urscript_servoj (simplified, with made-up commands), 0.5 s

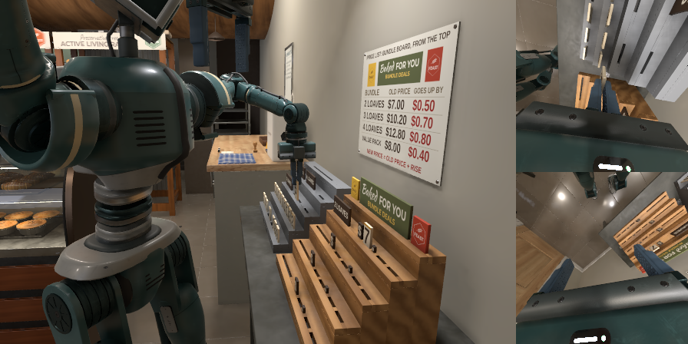R joints 144 29 -97 104 -39 98 -104, 301 -81 1343, 0 0 -100, 0 100 0, 110. L joints 57 111 -70 132 90 -72 -37, 253 432 1035, 3 0 -100, 87 50 3, 5. Torso joints 492. Base. Camera 571 -542 1288, -41 89 -22, 91 42 0
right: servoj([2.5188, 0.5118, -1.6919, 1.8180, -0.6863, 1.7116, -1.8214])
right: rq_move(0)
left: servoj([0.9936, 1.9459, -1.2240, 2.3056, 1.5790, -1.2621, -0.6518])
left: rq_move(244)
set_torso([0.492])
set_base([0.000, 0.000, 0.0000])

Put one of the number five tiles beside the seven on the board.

left: servoj([1.0333, 1.4998, -1.0109, 2.2809, 1.4977, -1.5250, -0.2777])
left: rq_move(255)
